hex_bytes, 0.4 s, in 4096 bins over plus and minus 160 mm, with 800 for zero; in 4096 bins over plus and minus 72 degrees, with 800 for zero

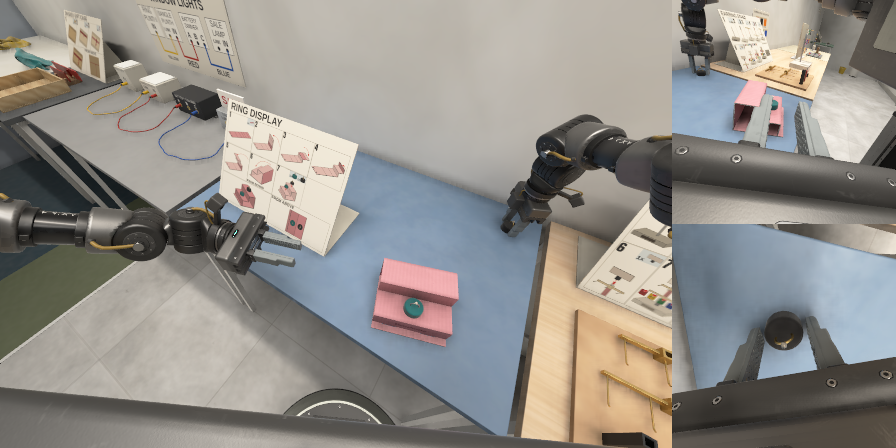R 505 563 471, 0 100 0, -15 0 -99, 47. L -82 392 262, 97 1 -25, -25 5 -97, 26. Base. Camera 1400, 0 76 65, 100 0 0

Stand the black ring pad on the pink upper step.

802809792800800800B5B800800800800800800C2B800800800
